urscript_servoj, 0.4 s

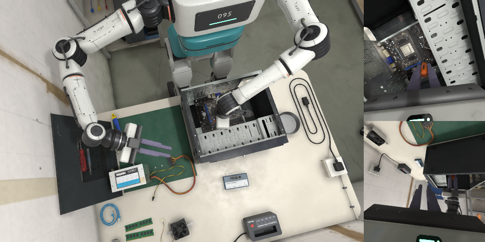R joints 80 77 -80 87 140 -61 -70, 531 -305 1019, 36 77 -53, -91 42 0, 16. L joints 106 -5 -122 81 -66 61 148, 433 -59 851, 0 0 -100, 96 -29 0, 20. Torso joints 346. Base. Camera 609 -260 1802, -22 5 -97, 25 97 -1
servoj([1.3951, 1.3378, -1.3998, 1.5226, 2.4516, -1.0561, -1.2139]) # right
rq_move(224) # right
servoj([1.8581, -0.0927, -2.1321, 1.4139, -1.1442, 1.0624, 2.5879]) # left
rq_move(215) # left
set_torso([0.346])
set_base([0.000, 0.000, 0.0000])

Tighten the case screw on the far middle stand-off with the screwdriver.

servoj([1.3965, 1.3357, -1.4000, 1.5221, 2.4497, -1.0560, -1.2112]) # right
servoj([1.8430, -0.0813, -2.1199, 1.4159, -1.1690, 1.0719, 2.4411]) # left
rq_move(255) # left
set_base([0.000, 0.000, -0.0002])
